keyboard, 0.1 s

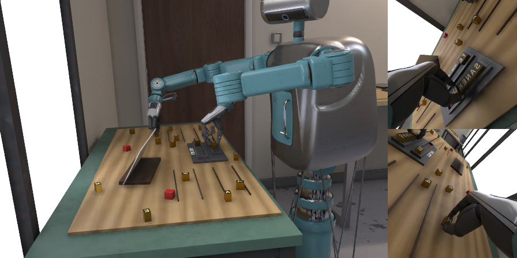R -189 367 1468, 0 100 0, -24 0 -97, 10, tips 15 27 124, 15 61 126, 6 43 74. L 59 352 1212, 8 96 -27, 99 -5 11, 8, tips 15 -30 124, 15 -62 125, 6 -44 63. Base. Camera 401, -1 24 97, 100 4 0

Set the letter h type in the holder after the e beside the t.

R> r4 x10 thumb 0 2 -1 index 1 -2 -1 L> f1 w1 x8
